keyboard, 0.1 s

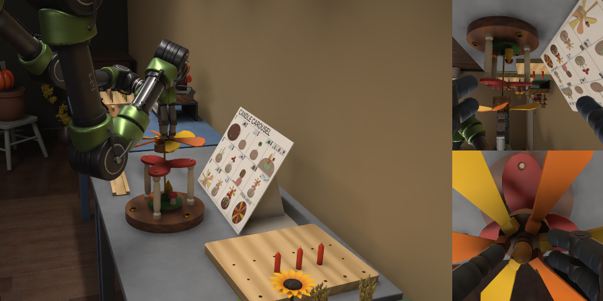R -160 423 1407, 0 100 -2, 33 -2 -94, 39, tips 0 -30 145, 12 26 147, -12 26 147. L -226 463 1716, 38 51 -77, 91 -9 40, 90, tips 0 54 145, 12 -53 146, -12 -53 146. Base. Camera 685, 1 32 95, 100 -3 0

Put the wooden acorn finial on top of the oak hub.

R> r9 x1 thumb 0 1 1
